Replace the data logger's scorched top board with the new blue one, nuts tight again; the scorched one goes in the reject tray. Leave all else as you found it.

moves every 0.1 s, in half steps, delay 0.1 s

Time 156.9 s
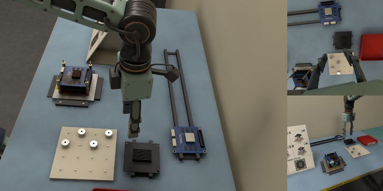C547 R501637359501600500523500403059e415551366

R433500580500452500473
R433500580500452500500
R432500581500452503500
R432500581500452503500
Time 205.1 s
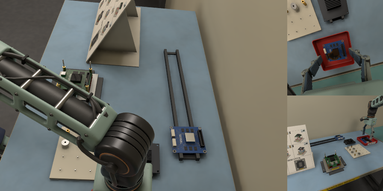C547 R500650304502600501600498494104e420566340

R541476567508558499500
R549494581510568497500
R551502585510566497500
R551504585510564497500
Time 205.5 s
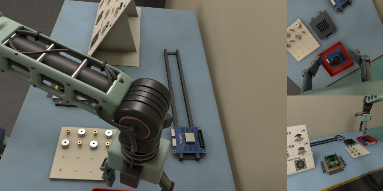C547 R508643317504600504591498458104e424567346

R550504582508562496500
R552504583506562492500
R551504585505564491500
R550504582505564491500
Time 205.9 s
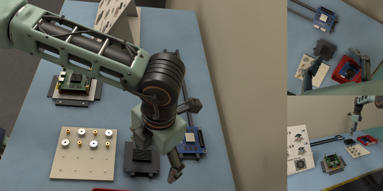C547 R520644335510599507561499421104e428568355

R549504581505562491500
R547504577503558490500
R542502570502552491500
R529502548502538494500
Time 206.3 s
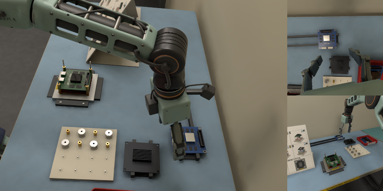C547 R530645353519598503519499402104e431567366

R518502526501524496500
R509500512501512498500
R504500508
hold
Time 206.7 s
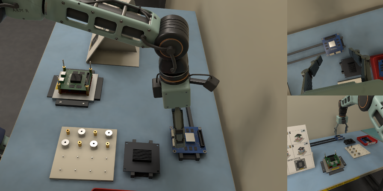C547 R535645360522598499498499400104e433569372

hold
R500500500
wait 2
R514510501500498500500
R529522502500496500500
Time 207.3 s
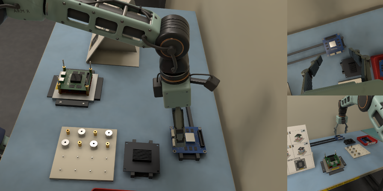C547 R536645361522598499498500400104e433569372

R535540504500494500500
R535550504501494498500
R524548501
R516542499
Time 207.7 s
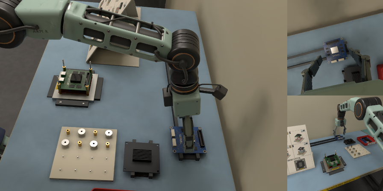C547 R543654361522598501502500400104e440579371

R508530499
R506522499
R502512501
hold
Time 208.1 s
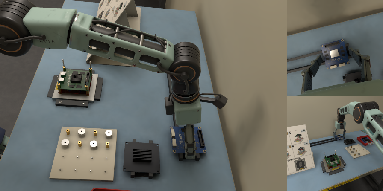C547 R544660361522597501502500400104e442583371

hold
R500500500500500500472
R501500498
hold
hold
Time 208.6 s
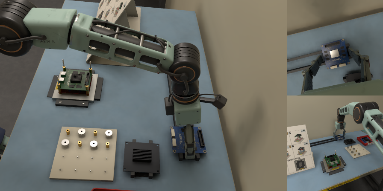C547 R545661361522597501502500400098e442584371

hold
hold
hold
hold
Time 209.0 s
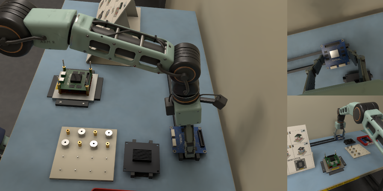C547 R545661361522597501502500400089e442584371

R500488500
R496474502
R485452509
R471440518
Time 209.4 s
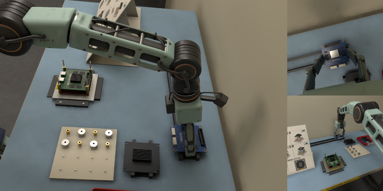C547 R544658361522597501502500400088e442583371

R444444533
R421460543
R411466550499502502500
R410468551499502502500
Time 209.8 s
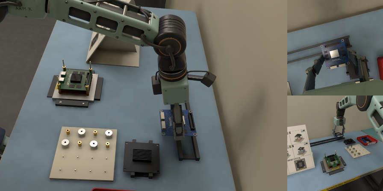C547 R533647368523597501502500400088e430565375

R408472553
R408474553
R411478553500502503500
R411480553
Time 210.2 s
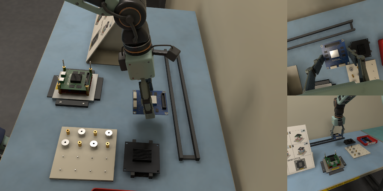C547 R513640380524597500501500400088e412549380

R408484553500502503500
R410488551
R408492553
R408494553500502503500
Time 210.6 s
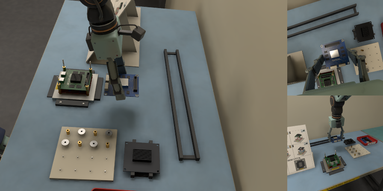C547 R493637391524597499499500400088e394539383

R407496555
R410498551
R414500549
R424500545502502501500
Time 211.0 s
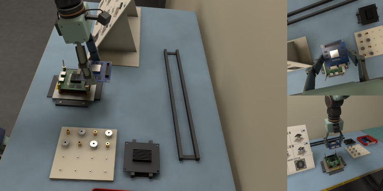C547 R473636403523597499498500400088e378534383

R444500533
R464500520
R484502511
R494500505
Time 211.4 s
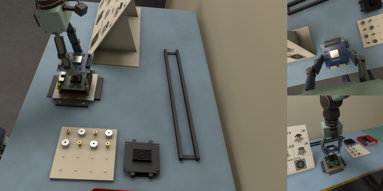C547 R460636411523597499497500400088e369533381

hold
hold
hold
hold
R500500500
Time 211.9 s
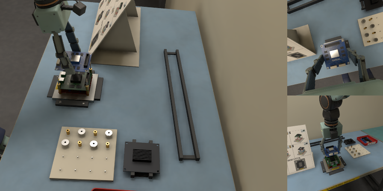C547 R459636411523597500497500400088e369533381

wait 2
R497512500
R497524500
R497526500
R497520500
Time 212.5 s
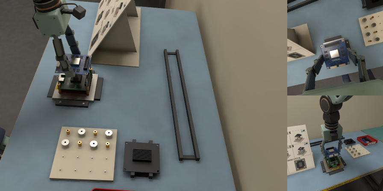C547 R459639411523597499497500400088e369533381

hold
R500502500
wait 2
R500502500
R500504500
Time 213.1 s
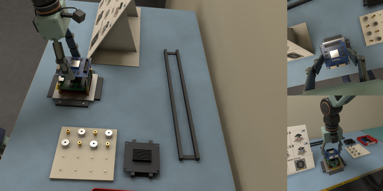C547 R458641411523597500497500400088e370533382

R500506500
R500508500
R500510500
R500510500
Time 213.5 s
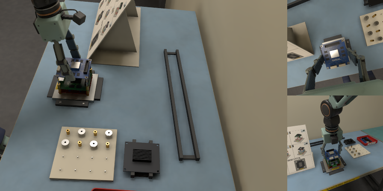C547 R458643411523597500497500400088e371533382

R500510500
R500508500
R500510500
R500510500
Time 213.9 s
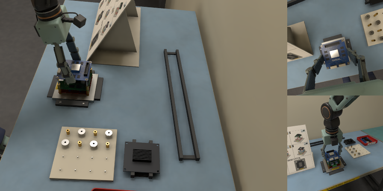C547 R458645411523597500497500400088e372533382

R500510500
R500508500
R500506500
hold
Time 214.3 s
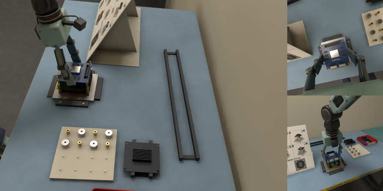C547 R458647411523597500497500400088e373534383

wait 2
R500502500
R500506500
R500510500
R500510500
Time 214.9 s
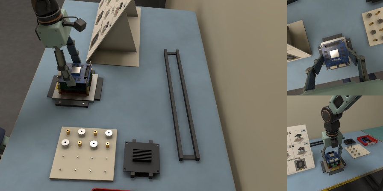C547 R458648411523597499497500400088e374534383

R500508500
R500508500
R500510500
R500510500
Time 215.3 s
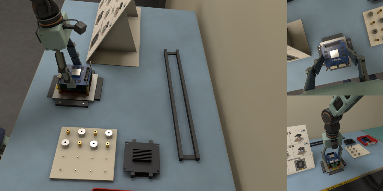C547 R458650411523597499497500400088e375534383

R500506500
hold
hold
R500500500
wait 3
R500500500500500500517
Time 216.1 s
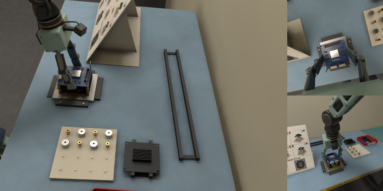C547 R458651411523597500497500400088e376534384

hold
hold
hold
hold
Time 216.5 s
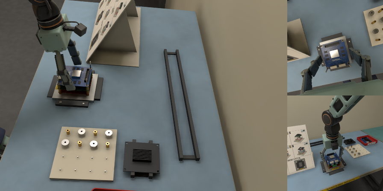C547 R458651411522597500497500400106e376534384

hold
R500494500
R500480500
R500464500
R498456499
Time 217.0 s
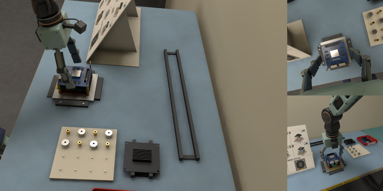C547 R458648411523597500497500400106e374534383

R501454493499494502460
R503456477498478503460
R502466456498460506460
R503482434495438509460
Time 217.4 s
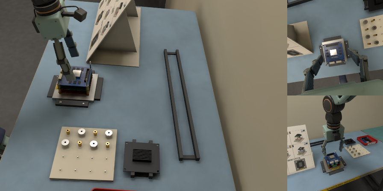C547 R458639408521598501509499400091e369533381

R504496420494424511460
R506502414496418512460
R506502411493414512461
R504502407490410510500
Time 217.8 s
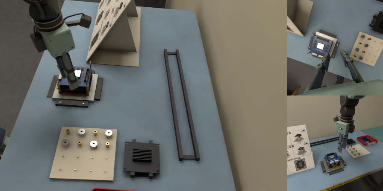C547 R459637390510599508562500421035e371533379

R504502404488408506500
R505510412486408505500
R505522425486412505500
R503546447490442503500
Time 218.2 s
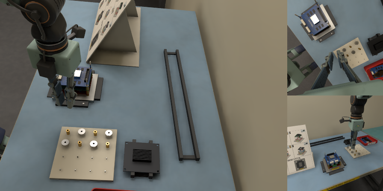C547 R460639370501600503598499479017e378534378

R503564464494476501500
R501556483
R499538494
R500518500
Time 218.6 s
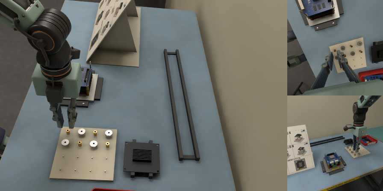C547 R460651363500600500600500497017e386536377

R499508502
hold
R502500501
hold
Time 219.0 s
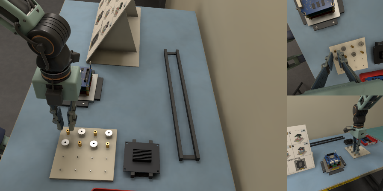C547 R460652364500600500600500497017e387536377

hold
hold
R501516498
R501532498
R500536500
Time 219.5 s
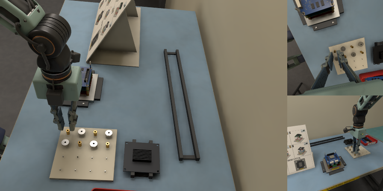C547 R461653364500600500600500497017e388537377

R500526500
R500516500
R500506500
hold
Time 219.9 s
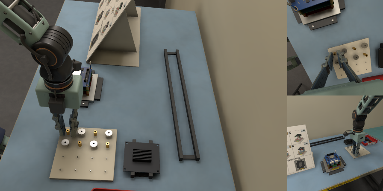C547 R461659363500600500600500497017e391538377

R500498500500500500483
hold
hold
hold
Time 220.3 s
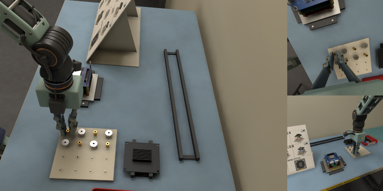C547 R461660364500600500600500497008e391538377

hold
hold
hold
hold
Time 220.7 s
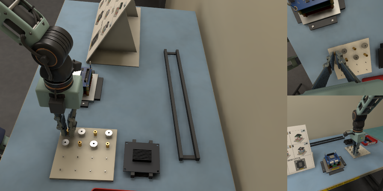C547 R461660364500600500600500497008e391538377

R500486500
R500470500
R500446500
R499428502
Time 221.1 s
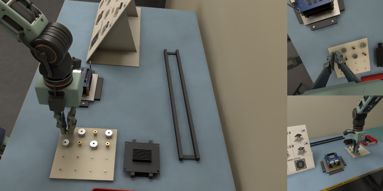C547 R461656364500600500600500497007e389537377

R496412512
R492412527
R482440557
R472472582
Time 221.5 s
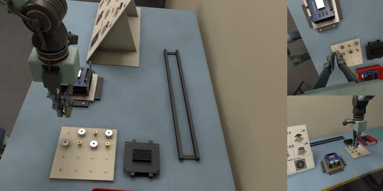C547 R460638366501600500600499497007e379534377

R466492595
R466498600
R466500595
R472500582
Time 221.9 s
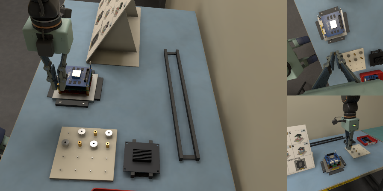C547 R453634386500600499600500497007e371533379

R481502561
R489504537
R495504516
R498502506
